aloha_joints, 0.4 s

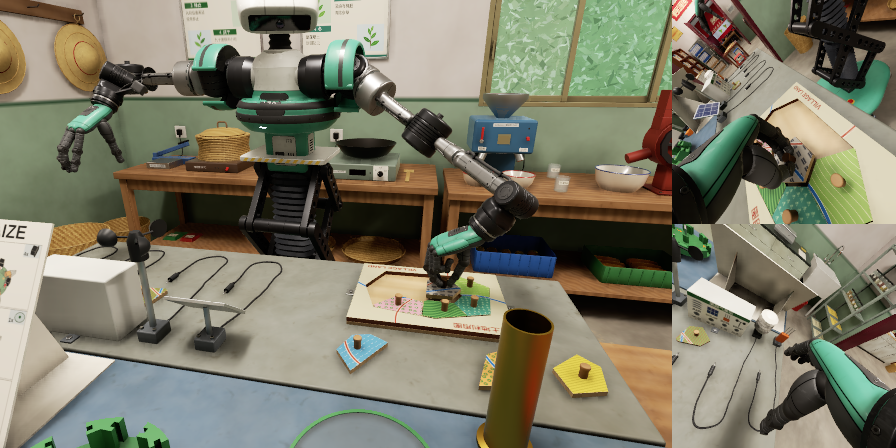R joints 75 89 -71 131 58 -70 60, 431 -317 264, 1 1 -100, 98 -21 0, 96, tips 15 -12 123, 21 106 124, 4 106 125, -13 107 122, -28 104 102. L joints 42 51 -22 36 88 -101 -125, 408 511 51, 0 -4 -100, 7 100 -4, 7, tips 15 -33 124, 23 -56 125, 7 -53 125, -10 -40 63, -22 -40 57. Torso joints 315. Base. Camera 1165 492 445, -90 -26 -35, -27 96 -1
[0.724, 0.895, -0.390, 0.625, 1.529, -1.763, -2.173, 0.07, 0.015, -0.033, 0.124, 0.023, -0.056, 0.125, 0.007, -0.053, 0.125, -0.010, -0.040, 0.063, -0.022, -0.040, 0.057, 1.302, 1.545, -1.237, 2.292, 1.020, -1.217, 1.052, 1.00, 0.015, -0.012, 0.123, 0.021, 0.106, 0.124, 0.004, 0.106, 0.125, -0.013, 0.107, 0.122, -0.028, 0.104, 0.102, 0.315, 0.000, 0.000, 0.000]

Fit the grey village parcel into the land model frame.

[0.765, 0.868, -0.408, 0.544, 1.501, -1.749, -2.217, 0.04, 0.015, -0.035, 0.123, 0.023, -0.055, 0.125, 0.006, -0.052, 0.125, -0.010, -0.040, 0.064, -0.021, -0.039, 0.058, 1.301, 1.544, -1.237, 2.291, 1.020, -1.217, 1.052, 1.00, 0.015, -0.012, 0.123, 0.021, 0.106, 0.124, 0.004, 0.106, 0.125, -0.013, 0.107, 0.122, -0.028, 0.104, 0.102, 0.315, 0.000, 0.000, 0.000]
